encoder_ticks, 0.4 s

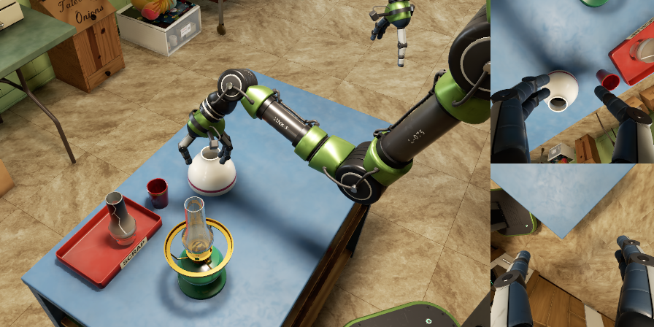R joints -15 72 4 11 -115 16, 681 -39 287, 0 0 -100, 100 0 0, 126, tips 0 -75 146, 12 74 147, -12 74 147. L joints 36 15 92 -33 -78 -132, 472 580 200, -1 6 -100, 8 99 6, 67, tips 0 43 145, 12 -41 147, -12 -41 146. Torso joints 766. Base. Camera -341 735 1062, 65 -21 -73, -29 -96 1
1876,2869,2097,2168,739,2233,126,0,-75,146,12,74,147,-12,74,147,2453,2217,3098,1674,1162,546,67,0,43,145,12,-41,147,-12,-41,146,766,0,0,2048

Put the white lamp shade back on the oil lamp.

1876,2869,2096,2169,739,2233,126,0,-75,146,12,74,147,-12,74,147,2382,2320,2853,1672,1240,652,68,0,43,145,12,-42,147,-12,-41,147,766,0,0,2048
